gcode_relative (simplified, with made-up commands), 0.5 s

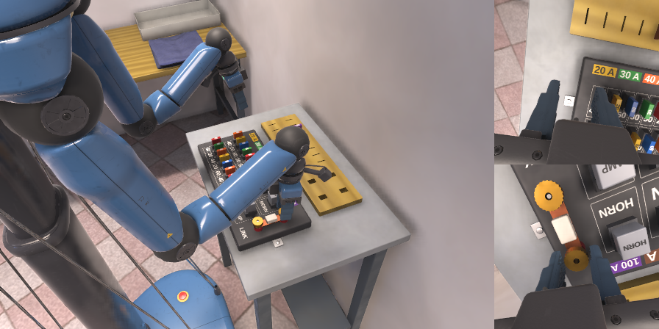R 435 -88 70, -9 0 -100, 19 98 -2, 32. L 466 330 147, 21 0 -98, 0 -100 0, 40. Base. Camera 188 -635 806, 20 70 -69, 94 -34 -7

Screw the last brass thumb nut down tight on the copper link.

T1 G91 G1 X0.4 Y-0.3 Z-0.5 A-0.8 B-0.3 C-10.8 S19.5
